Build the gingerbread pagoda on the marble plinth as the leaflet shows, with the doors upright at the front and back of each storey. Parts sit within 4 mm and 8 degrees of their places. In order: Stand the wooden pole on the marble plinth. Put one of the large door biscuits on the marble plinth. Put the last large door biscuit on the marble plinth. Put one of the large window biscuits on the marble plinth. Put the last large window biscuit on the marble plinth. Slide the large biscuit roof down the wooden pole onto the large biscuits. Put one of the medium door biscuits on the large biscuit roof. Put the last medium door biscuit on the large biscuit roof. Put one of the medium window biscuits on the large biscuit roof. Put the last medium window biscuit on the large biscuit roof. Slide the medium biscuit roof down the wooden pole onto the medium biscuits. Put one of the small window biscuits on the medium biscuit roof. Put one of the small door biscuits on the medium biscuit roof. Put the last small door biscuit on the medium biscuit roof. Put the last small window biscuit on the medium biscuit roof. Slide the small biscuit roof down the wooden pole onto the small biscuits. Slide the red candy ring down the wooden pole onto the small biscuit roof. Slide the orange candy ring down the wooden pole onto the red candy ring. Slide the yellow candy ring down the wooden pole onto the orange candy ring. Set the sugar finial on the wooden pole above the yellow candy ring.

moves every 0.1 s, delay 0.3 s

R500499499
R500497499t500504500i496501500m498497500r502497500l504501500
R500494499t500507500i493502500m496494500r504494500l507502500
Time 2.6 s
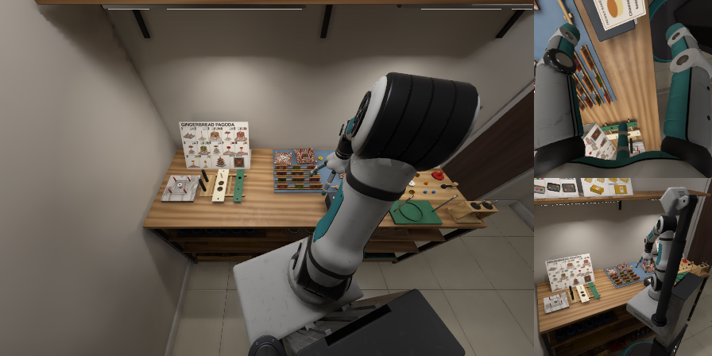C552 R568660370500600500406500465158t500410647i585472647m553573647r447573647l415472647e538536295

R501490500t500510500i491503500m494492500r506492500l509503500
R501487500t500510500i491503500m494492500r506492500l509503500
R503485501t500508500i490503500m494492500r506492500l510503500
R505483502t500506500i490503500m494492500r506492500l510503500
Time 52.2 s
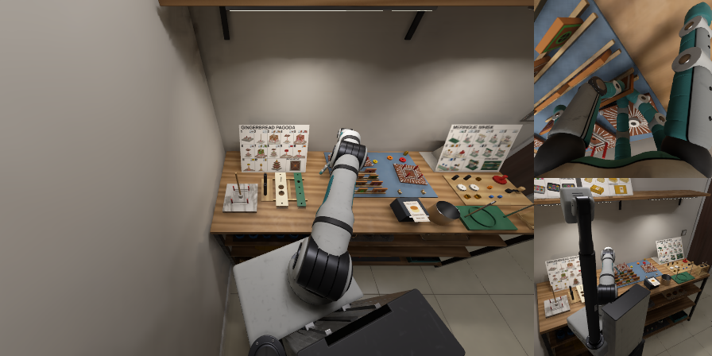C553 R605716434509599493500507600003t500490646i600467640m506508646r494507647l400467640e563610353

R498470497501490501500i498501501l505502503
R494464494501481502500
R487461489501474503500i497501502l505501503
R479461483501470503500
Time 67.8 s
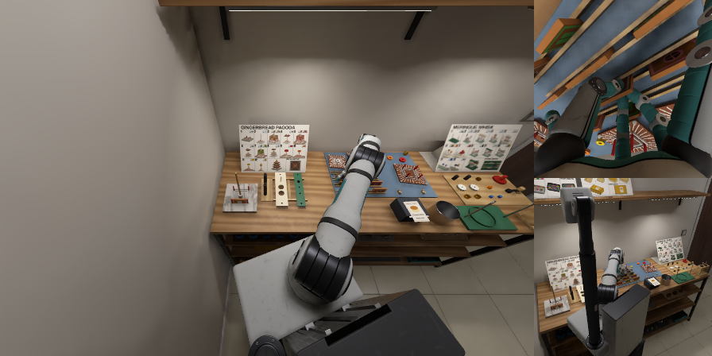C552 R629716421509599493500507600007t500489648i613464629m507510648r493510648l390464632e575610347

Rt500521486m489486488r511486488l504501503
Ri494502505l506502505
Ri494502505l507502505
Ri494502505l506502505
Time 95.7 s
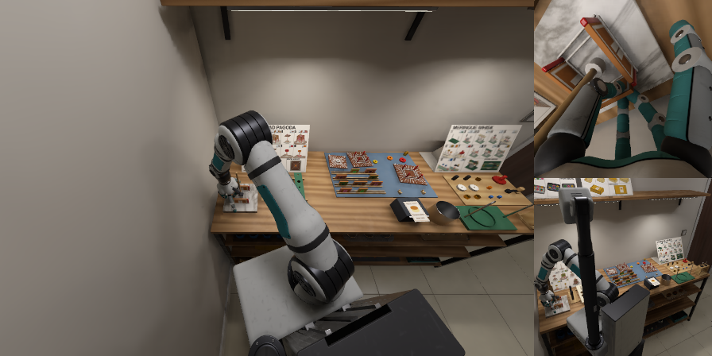C552 R448711381505600507400505503004t500491646i589471645m506508647r494509646l411471645e485569328

R502497499
R502494499
R502494499
hold
hold
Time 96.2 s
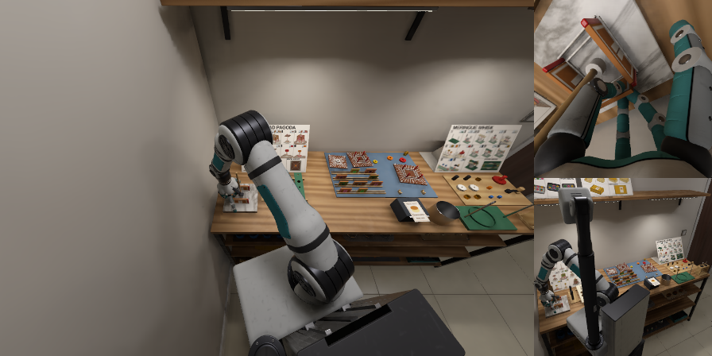C552 R448711381505600507400505503004t500491646i589471645m506508647r494509646l411471645e485568327

hold
R501499499500499500500
R500500499500498500500t501518488m490483488
R500501499
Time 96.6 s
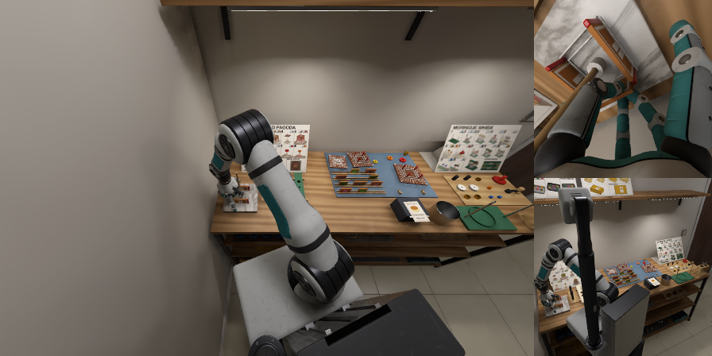C552 R448710381505600508400505503004t500491646i589471645m506508647r494509646l411471645e485567327

R501502499
R501503499
R501503499
R501503500
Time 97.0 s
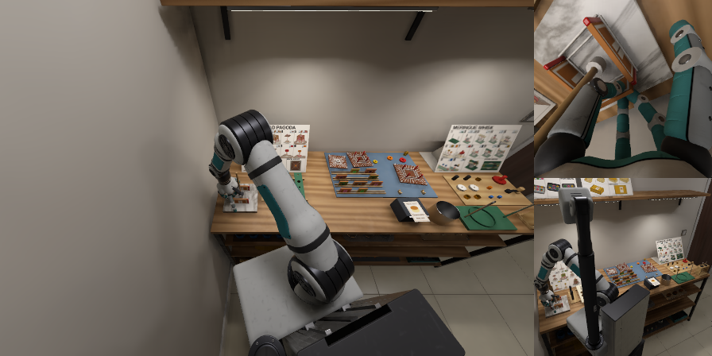C552 R448711381505600508400505501004t500491646i589471645m506508647r494509646l411471645e485568327

R501504500499500500500
R501505500
R502499499501500500500
hold
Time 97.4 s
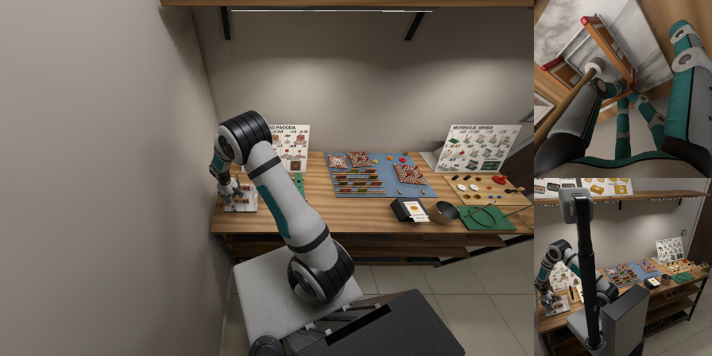C552 R447712381505600507400505501004t500491646i589471645m506508647r494509646l411471645e484569328

hold
hold
hold
hold
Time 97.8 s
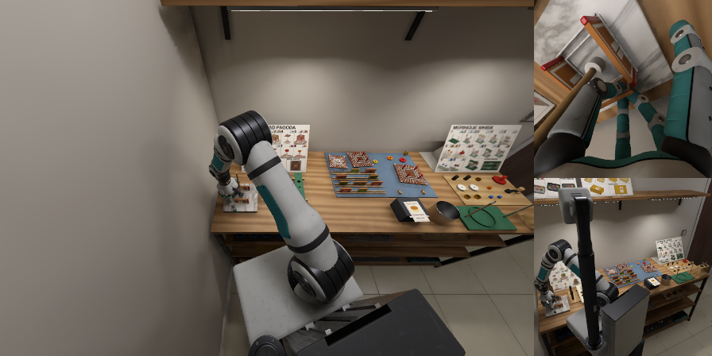C552 R447711381505600508400505501004t500491646i589471645m506508647r494509646l411471645e484569328

R502492499
R502484499
R502479499
R502480499
R501480499
R501481500
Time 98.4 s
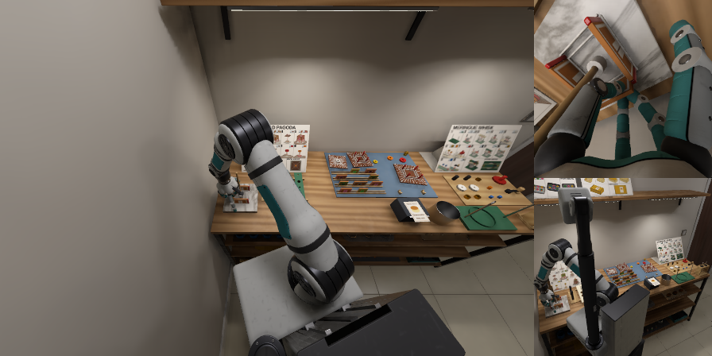C552 R448708381505600508400505501004t500491646i589471645m506508647r494509646l411471645e486565325

R501487500
hold
Rt501517489m489483487r508486491
R501500499
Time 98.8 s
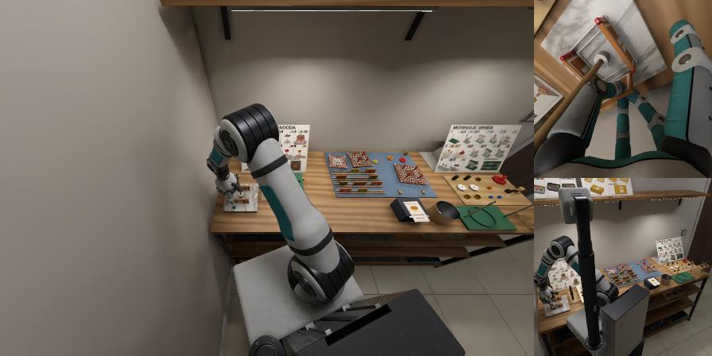C552 R448700381505600508400505501004t500491646i589471645m506508647r494509646l411471645e488561323

hold
hold
R500499499501499500500
R498500499504499500500
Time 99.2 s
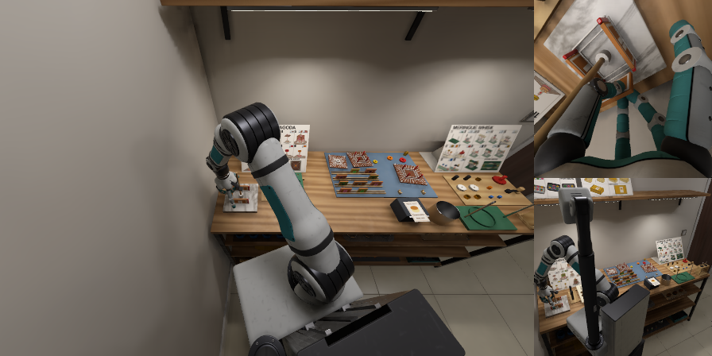C552 R448700381505600508400505501004t500491646i589471645m506508647r494508647l411471645e488561323

R498501499505499500500
R501503499
R503503500
R504504500
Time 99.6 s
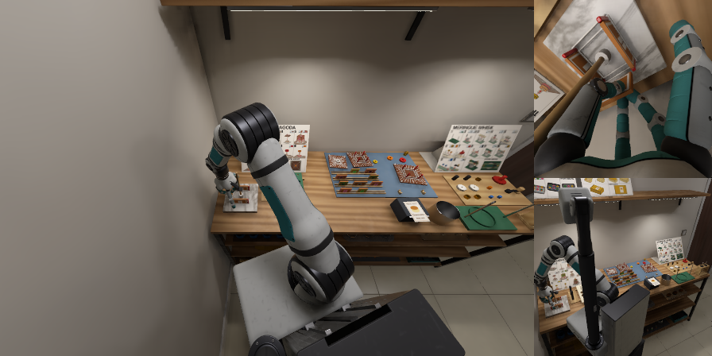C552 R447700381505599511400505500004t500491646i589471645m506508647r494508647l411471645e487561322

R502503499
R501502499
R501500499
R501500499
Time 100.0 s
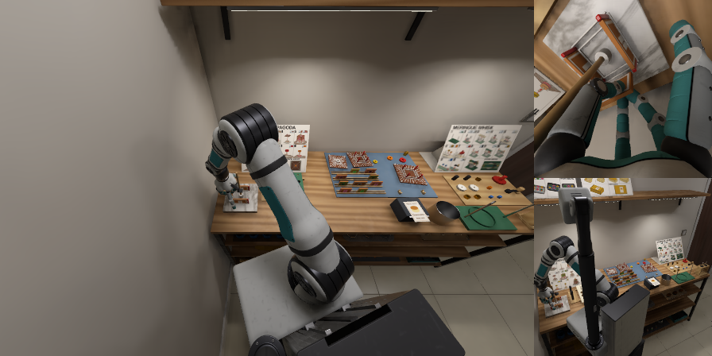C552 R447702381505599513400505500004t500491646i589471645m506508647r494508647l411471645e487562323

R501500498
R501501498
R502503499
R502504500
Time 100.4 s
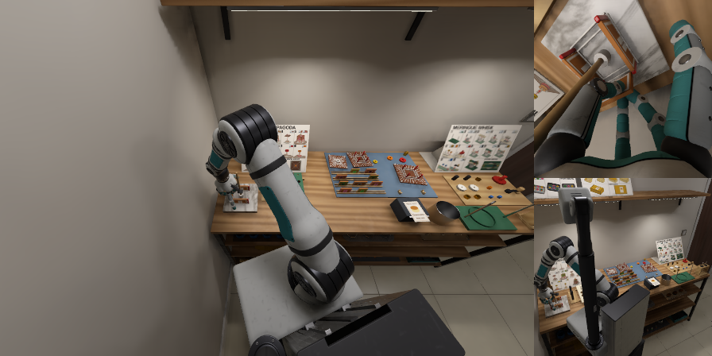C552 R447703381505599513400505500004t500491646i589471645m506508647r494508647l411471645e487562323

R502505500499500500500
R501505500498500500500
R501505500
R501504500499500500500t501518488m490483487r509487490
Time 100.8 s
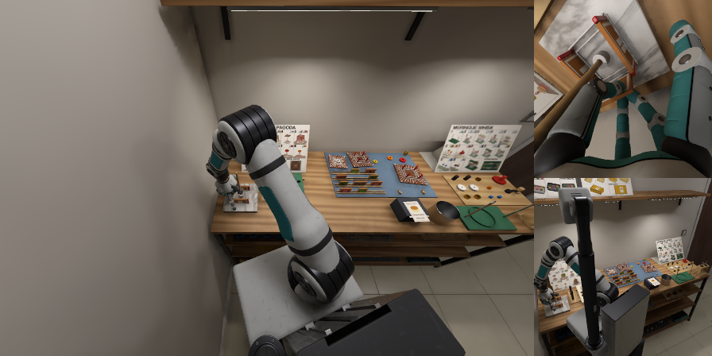C552 R447704381505599513400505500004t500491646i589471645m506508647r494508647l411471645e486563324

R501504500
R501505500
R501505500499500500500
R501505500
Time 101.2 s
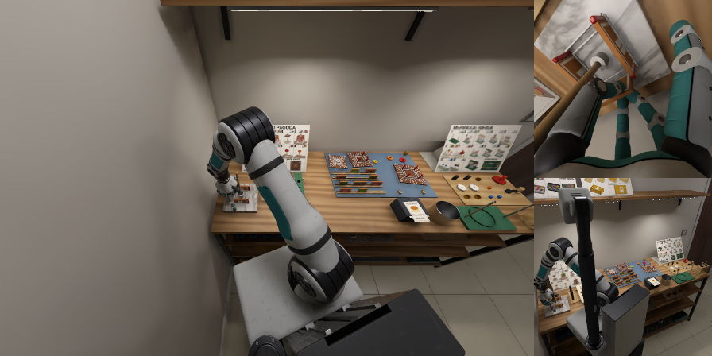C552 R447707381506599511400506500004t500491646i589471645m506508647r494508647l411471645e485565325

R502505499
R502505499
R501504499
R501504499
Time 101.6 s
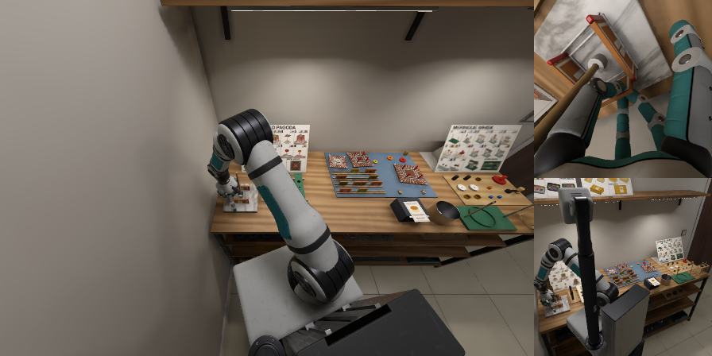C552 R447709381506599509400506500004t500491646i589471645m506508647r494508647l411471645e485567326

R501504499
R501504500499500500500
R501503500
R501502500499500501500
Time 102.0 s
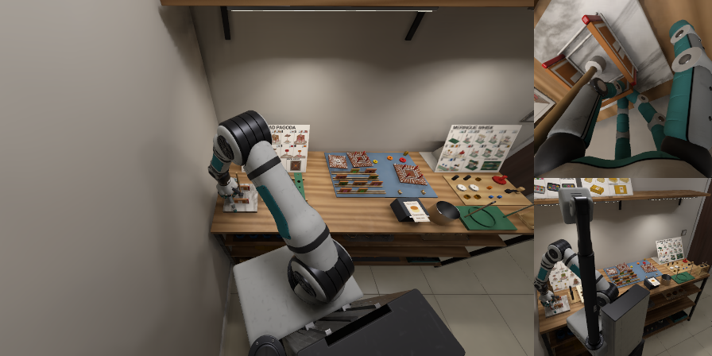C552 R447711381506599510400506500004t500491646i589471645m506508647r494508647l411471645e484568327

hold
hold
R501499500
hold
